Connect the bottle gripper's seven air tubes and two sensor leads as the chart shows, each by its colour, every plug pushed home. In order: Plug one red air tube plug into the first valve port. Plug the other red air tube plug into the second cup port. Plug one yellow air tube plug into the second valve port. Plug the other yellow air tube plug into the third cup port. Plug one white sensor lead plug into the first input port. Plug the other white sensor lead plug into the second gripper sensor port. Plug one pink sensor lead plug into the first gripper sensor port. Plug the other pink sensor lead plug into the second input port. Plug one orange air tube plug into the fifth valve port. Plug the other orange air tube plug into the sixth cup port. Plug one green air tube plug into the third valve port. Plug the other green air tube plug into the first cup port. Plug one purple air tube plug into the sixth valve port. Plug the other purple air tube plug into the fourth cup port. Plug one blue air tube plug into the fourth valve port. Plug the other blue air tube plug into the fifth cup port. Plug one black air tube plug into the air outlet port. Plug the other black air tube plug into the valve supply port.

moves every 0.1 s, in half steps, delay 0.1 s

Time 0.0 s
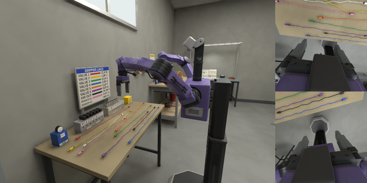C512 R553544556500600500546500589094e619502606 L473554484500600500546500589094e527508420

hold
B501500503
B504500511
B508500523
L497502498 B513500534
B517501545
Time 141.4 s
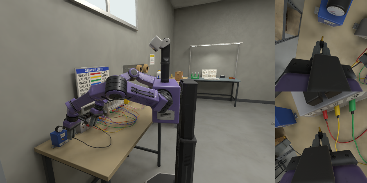C512 R410613481462591484544533584013e487525541 L392613440476597510532498595012e474525398

R460528504489490509500 L468530517498514503500
R477510505495496504500 L480510510
hold
hold
hold
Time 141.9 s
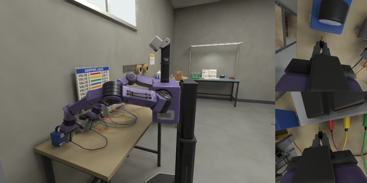C512 R404618481460588475537541583013e483534545 L386618443476596511541500591012e469532402

hold
hold
L502500501
R500498503
L502500501
hold
R502500501
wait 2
R489500505500502503500 L489500505502502504500
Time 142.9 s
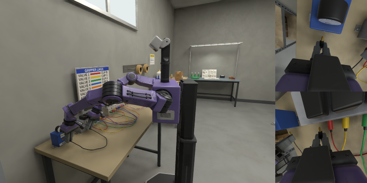C512 R404618481459588475537541583013e483534545 L387618443476596511540500591012e469532402

R480500508502502504500 L479500509503502507500
R473502510502502504500 L472500515
R473502510502500504500 L472500515
R475502511502502504500 L474500513502500504500
R475500511503504507500 L475500511503500507500
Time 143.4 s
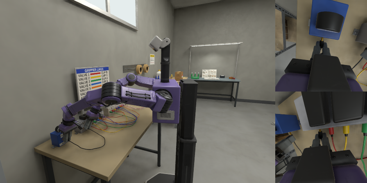C512 R400618482458587476537541583013e483536544 L383618445473596512541500591012e467533405

R471500514 L471500514
R469500512500500503500 L471500514
R468498514498498496500 L471498514498498496500
R471498516494496491500 L474498513495498489500
R474498513497498498500 L479500512497500493500
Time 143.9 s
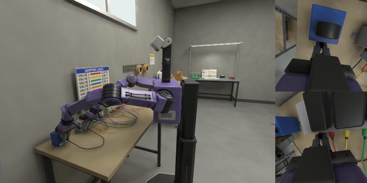C512 R398618483457587477538540584013e482540544 L380618446472595512541500591012e465536408

R483500510499500504500 L484502508502500504500
R489502505 L491502506
R498500503499502504500 L499502502504500505500
R502500501 L503500500502500501500
R503500500 L506500499
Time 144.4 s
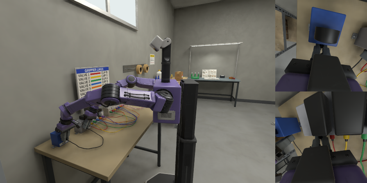C512 R397618484459588475537541583013e482540545 L379618446475596511541500591012e465536410

hold
hold
hold
R502500501501500498510 L504500501500500500510
R503500500501500498509 L506500499500500500509
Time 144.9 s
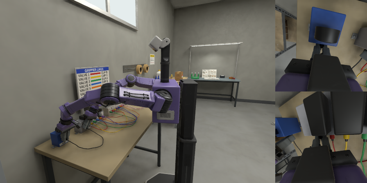C512 R397618484459588475537541583013e482539545 L379618446475596511541500591012e465535408

hold
R502498501 L500498500
R501490498 L503492500
R507476493 L507480497
R521454491 L517462493e516478477
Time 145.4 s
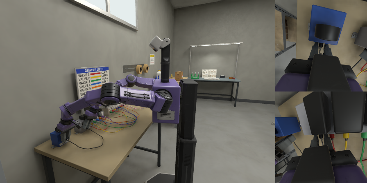C512 R398618484460588475537541583022e482539545 L380618446475596511541500591021e466534408

R539436493e518436520 L532444486e527468465
R559428507e526416536 L547432479e538458453
R576430525e537402548 L557430475e547452448
R579440534500500500500e544404549 L559438476e549458449
R572452534 L552450478e544468455
